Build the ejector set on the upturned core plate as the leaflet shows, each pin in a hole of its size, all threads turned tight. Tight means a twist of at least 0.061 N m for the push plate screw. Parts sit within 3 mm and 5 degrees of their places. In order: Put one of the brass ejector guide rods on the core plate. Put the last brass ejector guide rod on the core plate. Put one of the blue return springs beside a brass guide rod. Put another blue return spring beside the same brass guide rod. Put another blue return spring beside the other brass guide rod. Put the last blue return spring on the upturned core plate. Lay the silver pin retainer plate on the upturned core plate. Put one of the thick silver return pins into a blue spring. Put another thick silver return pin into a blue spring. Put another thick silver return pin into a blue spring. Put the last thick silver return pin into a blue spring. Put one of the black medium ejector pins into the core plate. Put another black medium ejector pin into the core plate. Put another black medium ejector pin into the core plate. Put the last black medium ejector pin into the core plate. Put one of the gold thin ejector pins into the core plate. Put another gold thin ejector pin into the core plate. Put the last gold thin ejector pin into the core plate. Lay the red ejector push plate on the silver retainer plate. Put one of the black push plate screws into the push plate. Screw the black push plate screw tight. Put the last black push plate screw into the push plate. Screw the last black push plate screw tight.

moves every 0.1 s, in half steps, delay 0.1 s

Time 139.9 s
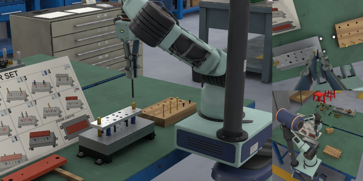C518 R493610614501600501563499577008e512556529

R451502435e540498464
R466512456e521506477
R483524479
R494522494
hold
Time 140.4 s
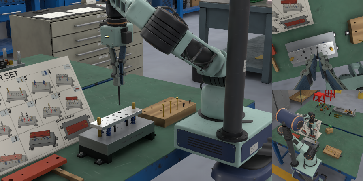C518 R485613604500600500563500577008e517557523

R500502500
hold
hold
R500512500
R500522500
R500526500
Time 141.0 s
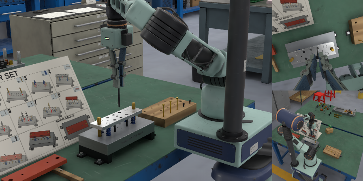C518 R485615604500600500563500577008e517557523

R500524500
R500518500
R500514500
hold
R500502500
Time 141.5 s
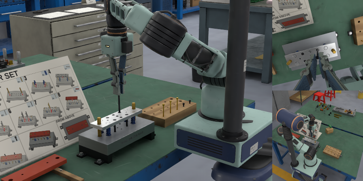C518 R485621604500600500563500577008e517559523

hold
hold
R500508500
R500520500
R500534500e490520495
R500546500
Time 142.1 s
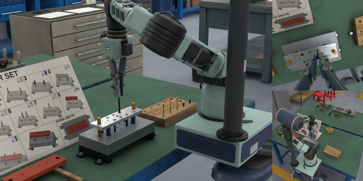C518 R485624604500600500563500577008e516561522

R500552500
R502548500
R500536500
R500522500
R500510500
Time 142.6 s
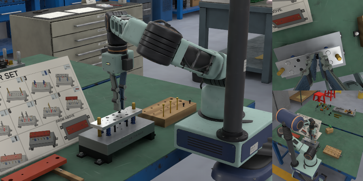C518 R485636604500600500563500577008e514565521

hold
hold
R500500500500500500510
hold
hold
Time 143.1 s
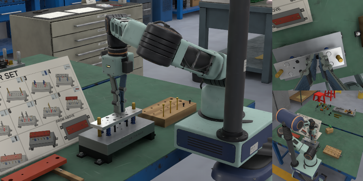C518 R485637604500600500563500577015e514565521

hold
R500498500
R500488500
R502472502e502494502
R515454515e502484508
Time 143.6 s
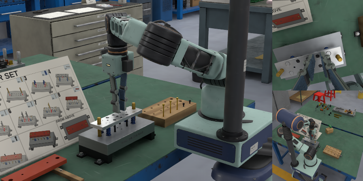C518 R485634604500600500563500577018e514564521

R532446530e499470518
R554466549e488466531
R567496564e478468543
R576512572e471468553
R576516570e469468558
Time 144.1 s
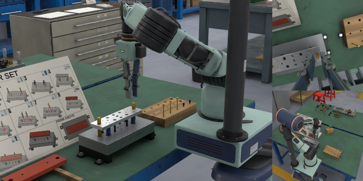C518 R500627618499600499563501577018e511555531

R576518570e469468566
R576520570e472466575
R575524568e474468579
R569532562e476474581
R550546547
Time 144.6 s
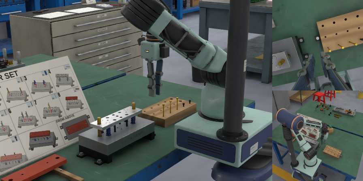C518 R520634636499600499563501577018e503545553

R529554528
R513546513
R504534504
R500518500
hold
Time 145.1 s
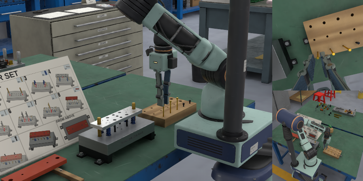C518 R524644640500600500563500577018e501545561

hold
hold
R500500500500500500482
hold
hold
hold
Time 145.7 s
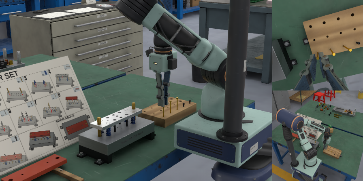C518 R524644640500600500563500577007e501545561

hold
hold
R500494500
R500482500
R500460500e505500484
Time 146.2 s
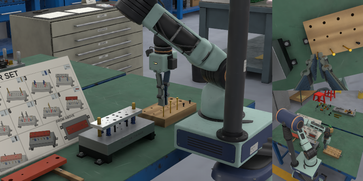C518 R524643640500600500563500577006e501544560

R500436498
R492420492
R483412479e520502455
R468420460
R453440441
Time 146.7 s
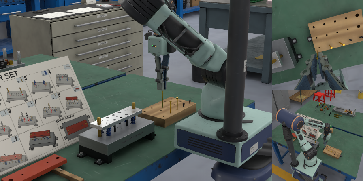C518 R521624637499600501563500577006e506545548

R444458431
R438468425e522540427
R438474423e522542433
R438474423e525538439
R438474423e543514446
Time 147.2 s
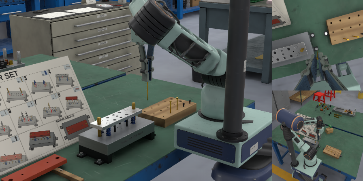C518 R506613617500600501563499577006e513556528

R436476423e556494455
R438478425e566480463
R442482429e565472473
R453496441e551476483
R468518462e525496487
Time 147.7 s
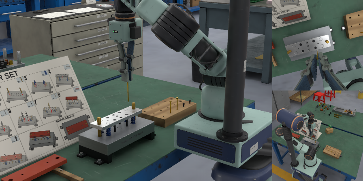C518 R489607597501600500563499577006e528553519

R483530479e509510488
R492532492
R498522498
hold
hold
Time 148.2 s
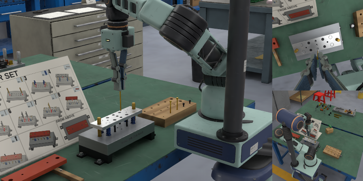C518 R486614593500600500563500577006e529555517

hold
R500512502
R500524502
R500528500
R500526500
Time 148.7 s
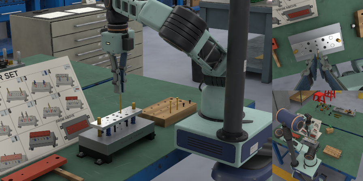C518 R486617593500600499563500577006e528556517

R500520500
R500514500
hold
R500502500
hold
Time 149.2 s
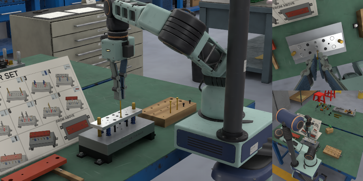C518 R486621593500600500563500577006e528557516

hold
R500508500
R500520500
R500534500
R500546500e490522491
R500550502e486526491
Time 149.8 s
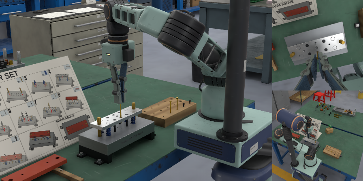C518 R486627593500600499563500577006e527559516

R500548500
R500536500
R500524500
R500512500
hold
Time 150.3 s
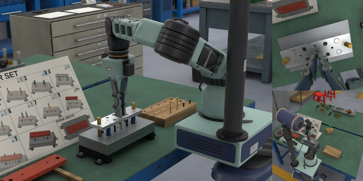C518 R486637593500600500563500577006e525562515

hold
hold
R500498502500502500510
hold
R500500500
hold
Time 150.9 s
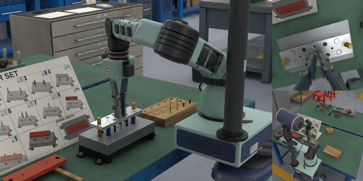C518 R486637594500600500564500577016e525562515

R500500500
R500490500
R502476502
R509456511
R521446525e501474514
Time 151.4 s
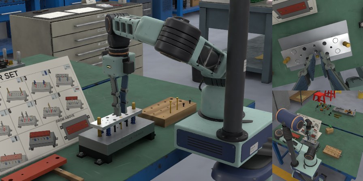C518 R487632594500600500564500577016e526560516

R540460548e489472523
R555488567500500500503e476470535
R562504575e470468544
R564510577e465468550
R564514577
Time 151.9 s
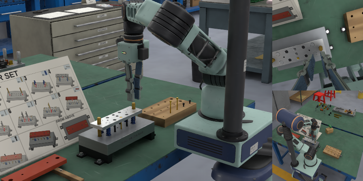C518 R501627612499600499564501577019e520551526

R564514577
R562514575
R564514575e468466576
R562514575e470470583
R564514577
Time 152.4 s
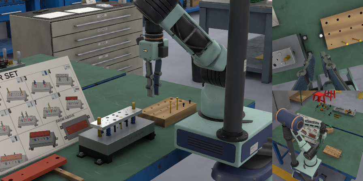C518 R518631632499600499564502577019e511539548

R562518575
R556526569
R541540550e488488575
R525550529e485500555
R511544513e488502533
